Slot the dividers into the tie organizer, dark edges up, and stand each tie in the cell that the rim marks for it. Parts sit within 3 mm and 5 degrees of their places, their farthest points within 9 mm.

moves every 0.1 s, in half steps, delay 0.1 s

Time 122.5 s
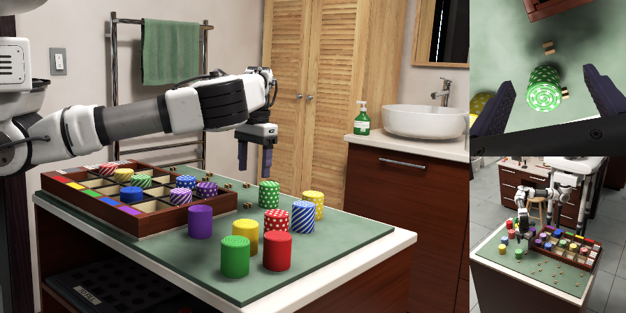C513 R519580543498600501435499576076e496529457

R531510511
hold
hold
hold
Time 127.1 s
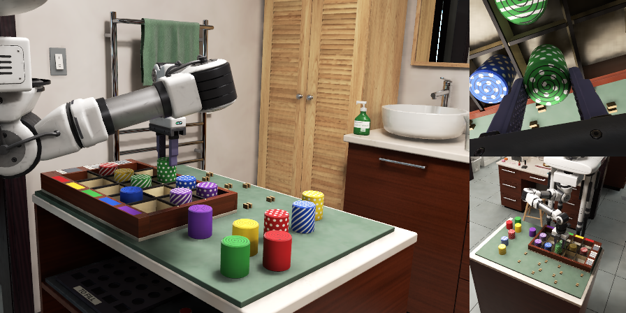C513 R457583560499600500435499576047e491523475

R500530500500500500521e502510502
R500514500
hold
R500500500
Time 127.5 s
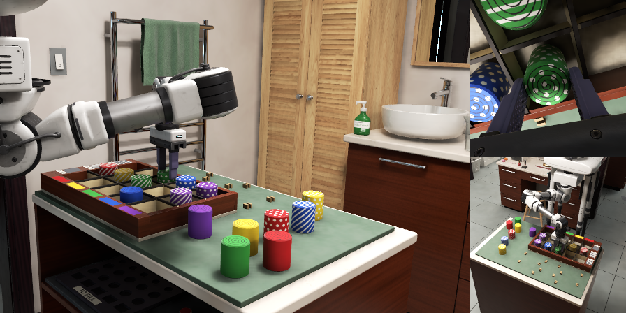C513 R457589559499600500435500576049e491525475

hold
hold
hold
hold
R501480494500502500508
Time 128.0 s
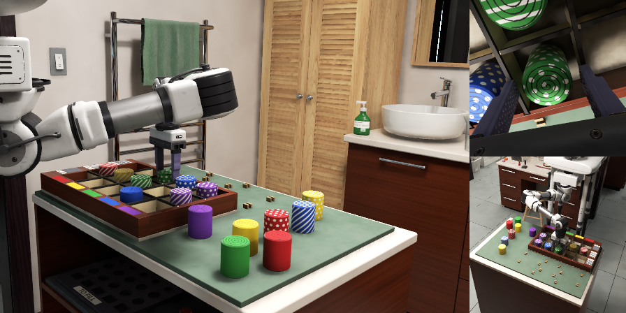C513 R457589559499600500435500576068e491525475

R506460483500504500500
R518450454500512500500
R531456425500520500500e510470419
R539470406500524500500e510472399
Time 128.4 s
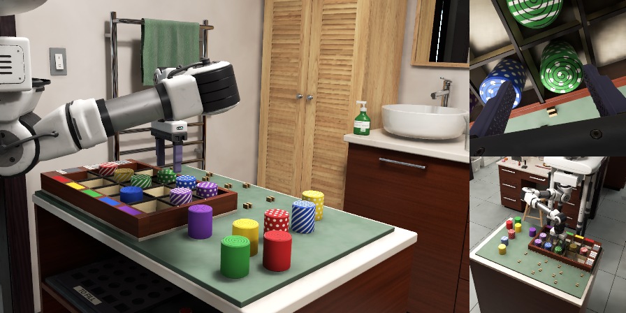C513 R460580551500600500442500581076e492520466

R540482398500526500500e507482389
R540492396500526500500e503492385
R540498396498526502500e497496386
R540500396498526502500e489498387
